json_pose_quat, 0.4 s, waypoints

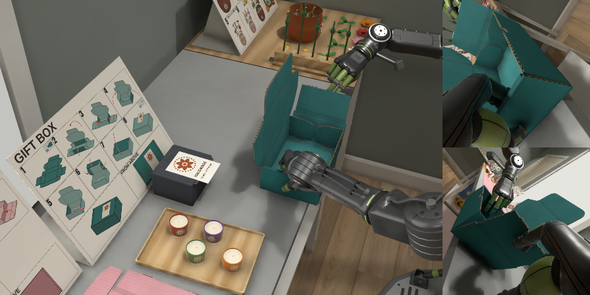R 534 -161 98, 41 46 -79, 3 86 52, 70, tips 15 7 127, 23 92 128, 6 93 125, -10 40 62, -21 39 56. L 560 178 35, 43 -8 -90, 5 100 -6, 4, tips 15 -37 123, 23 -55 124, 5 -55 124, -10 -43 55, -22 -41 51. Base. Camera 364 1099 948, 29 -70 -65, -92 -39 1
{"right": {"position": [0.534, -0.161, 0.098], "rotation": [0.199, 0.069, 0.943, 0.260], "gripper": 0.070, "thumb": [0.015, 0.007, 0.127], "index": [0.023, 0.092, 0.128], "middle": [0.006, 0.093, 0.125], "ring": [-0.010, 0.040, 0.062], "little": [-0.021, 0.039, 0.056]}, "left": {"position": [0.560, 0.178, 0.035], "rotation": [0.220, 0.018, 0.975, -0.035], "gripper": 0.004, "thumb": [0.015, -0.037, 0.123], "index": [0.023, -0.055, 0.124], "middle": [0.005, -0.055, 0.124], "ring": [-0.010, -0.043, 0.055], "little": [-0.022, -0.041, 0.051]}, "base": [0.000, 0.000, 0.000]}

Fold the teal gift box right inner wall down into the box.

{"right": {"position": [0.549, -0.111, 0.103], "rotation": [0.196, 0.075, 0.933, 0.293], "gripper": 0.064, "thumb": [0.015, 0.011, 0.126], "index": [0.023, 0.091, 0.126], "middle": [0.006, 0.090, 0.125], "ring": [-0.010, 0.040, 0.058], "little": [-0.021, 0.040, 0.053]}, "left": {"position": [0.559, 0.179, 0.032], "rotation": [0.218, 0.019, 0.975, -0.033], "gripper": 0.000, "thumb": [0.016, -0.060, 0.113], "index": [0.021, -0.045, 0.119], "middle": [0.005, -0.044, 0.118], "ring": [-0.010, -0.043, 0.056]}}
